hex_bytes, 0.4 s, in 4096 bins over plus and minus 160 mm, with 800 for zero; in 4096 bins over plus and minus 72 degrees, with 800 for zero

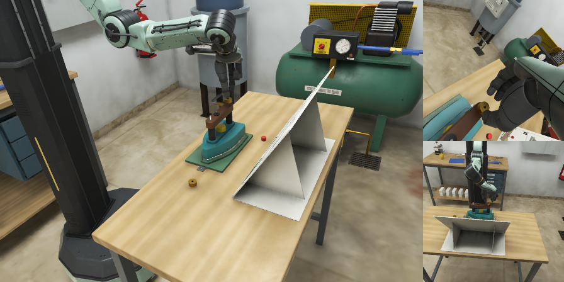R 25 418 970, 5 100 -1, 17 0 99, 31, tips 20 31 148, 31 82 150, 8 81 149, -14 48 79. Base. Camera 1433, -4 54 84, 100 7 0

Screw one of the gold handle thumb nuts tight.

8007FF8227F3836640B098017D780D80781880280082080180080D805800800800
